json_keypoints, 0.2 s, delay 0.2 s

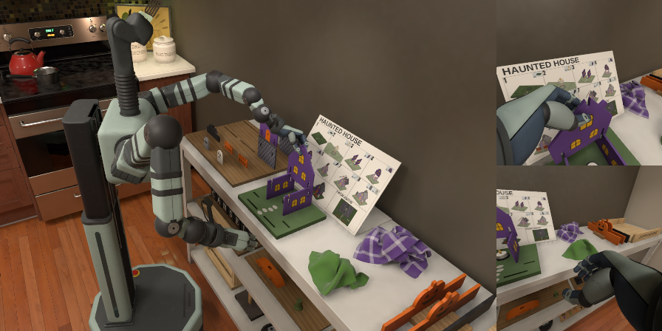R 400 -395 139, 30 64 -71, 91 -42 0, 34, tips 13 16 104, 18 62 105, 4 63 105, -10 64 103. L 648 -61 223, 23 -70 -68, -95 -32 2, 1, tips 14 -34 104, 18 -47 104, 4 -47 103, -10 -55 102. Base. Camera 288 -1240 943, 12 83 -54, 99 -12 3
{"right": {"points": [364.2, -472.4, 223.9, 375.6, -384.0, 139.2, 424.3, -406.7, 139.1], "thumb": [13.0, 16.3, 103.9], "index": [18.2, 62.4, 105.0], "middle": [3.7, 62.9, 104.7], "ring": [-10.4, 63.5, 102.6]}, "left": {"points": [621.1, 22.8, 304.8, 638.4, -64.5, 223.6, 658.0, -57.8, 223.3], "thumb": [13.6, -33.7, 104.5], "index": [18.4, -47.3, 104.2], "middle": [4.3, -46.7, 102.6], "ring": [-10.3, -55.3, 102.2]}, "base": [0.0, 0.0, 0.000]}

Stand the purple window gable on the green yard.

{"right": {"points": [364.1, -472.3, 224.1, 375.4, -384.1, 139.2, 424.2, -406.8, 139.1], "thumb": [12.2, 17.0, 104.1], "middle": [3.7, 63.4, 104.7], "ring": [-10.4, 64.1, 102.5]}, "left": {"points": [620.5, 23.3, 294.5, 638.1, -64.0, 213.4, 657.1, -57.5, 213.1], "thumb": [14.5, -51.9, 96.7], "index": [17.4, -38.7, 100.6], "middle": [3.8, -39.6, 99.3], "ring": [-10.4, -55.3, 102.2]}, "base": [0.1, -0.1, 0.000]}
